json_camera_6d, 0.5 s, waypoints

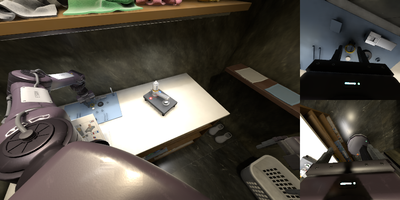R 409 217 326, 0 64 77, 3 77 -64, 110. L -480 37 824, -1 64 77, 79 -47 40, 46. Base. Camera 683, 0 -64 -77
{"right": {"position": [0.409, 0.217, 0.326], "rotation": [1.000, -0.022, 0.015, 0.027, 0.766, -0.642], "gripper": 0.110}, "left": {"position": [-0.480, 0.037, 0.824], "rotation": [-0.617, -0.605, 0.503, 0.787, -0.470, 0.400], "gripper": 0.046}, "base": [0.000, 0.000, 0.000]}

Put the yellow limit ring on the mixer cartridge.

{"right": {"position": [0.409, 0.216, 0.326], "rotation": [1.000, -0.022, 0.015, 0.027, 0.766, -0.642], "gripper": 0.110}, "left": {"position": [-0.480, 0.037, 0.823], "rotation": [-0.617, -0.604, 0.504, 0.787, -0.469, 0.400], "gripper": 0.000}, "base": [0.000, 0.000, 0.000]}
